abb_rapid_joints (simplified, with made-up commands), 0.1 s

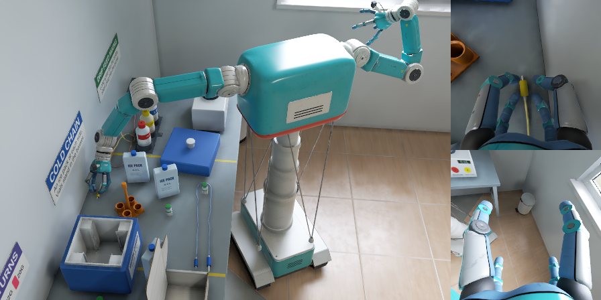R joints -10 59 90 138 -56 114 -57, 178 -438 412, 67 34 -67, 18 -94 -29, 126, tips 0 -73 123, 72 0 123, 0 72 123, -72 0 123. L joints 26 96 -101 66 93 -45 -86, 26 844 29, -51 39 -76, -13 84 52, 33, tips 0 23 123, 23 0 123, 0 -24 123, -24 0 123. Torso joints 491. Base. Camera -1317 828 1485, 66 -27 -70, -37 -93 0
T_ROB_R: MoveAbsJ [-10.1,58.7,89.5,138.2,-56.3,113.7,-56.6], v10, fine, tool0;
T_ROB_R: g_MoveTo 126.1;
T_ROB_R: Set_thumb [0.0,-72.6,123.2];
T_ROB_R: Set_index [72.4,0.0,123.3];
T_ROB_R: Set_middle [0.0,72.4,123.3];
T_ROB_R: Set_ring [-72.4,0.0,123.3];
T_ROB_L: MoveAbsJ [25.6,95.7,-101.3,65.8,93.1,-44.8,-85.7], v10, fine, tool0;
T_ROB_L: g_MoveTo 33.3;
T_ROB_L: Set_thumb [0.0,22.9,123.0];
T_ROB_L: Set_index [22.7,0.0,123.2];
T_ROB_L: Set_middle [0.0,-23.8,123.5];
T_ROB_L: Set_ring [-23.6,0.0,123.4];
Set_torso [490.7];
Set_base [0.0,0.0,0.0];

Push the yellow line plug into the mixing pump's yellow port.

T_ROB_R: Set_ring [-72.3,0.0,123.3];
T_ROB_L: MoveAbsJ [25.1,94.7,-101.2,65.0,93.0,-44.3,-85.6], v40, fine, tool0;
T_ROB_L: g_MoveTo 33.5;
T_ROB_L: Set_thumb [0.0,22.8,122.3];
T_ROB_L: Set_index [23.0,0.0,123.3];
T_ROB_L: Set_middle [0.0,-23.7,123.5];
T_ROB_L: Set_ring [-23.5,0.0,123.5];
